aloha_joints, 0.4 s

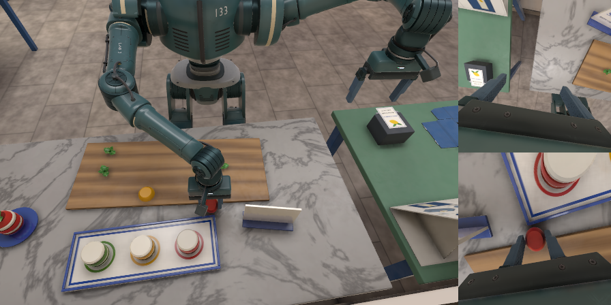R joints 84 0 -97 51 -94 78 53, 571 11 895, 7 0 -100, -1 -100 0, 40. L joints -18 114 29 94 114 -97 15, 400 448 1149, 0 0 -100, 0 -100 0, 110. Torso joints 412. Base. Camera 870 27 1585, -57 6 -82, 6 100 3
[-0.312, 1.994, 0.505, 1.637, 1.986, -1.696, 0.264, 1.00, 1.461, 0.002, -1.689, 0.899, -1.638, 1.364, 0.920, 0.37, 0.412, 0.000, 0.000, 0.000]

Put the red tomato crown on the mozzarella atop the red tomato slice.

[-0.311, 1.994, 0.504, 1.638, 1.986, -1.696, 0.264, 1.00, 1.468, 0.003, -1.686, 0.903, -1.635, 1.371, 0.923, 0.35, 0.412, 0.000, 0.000, 0.000]
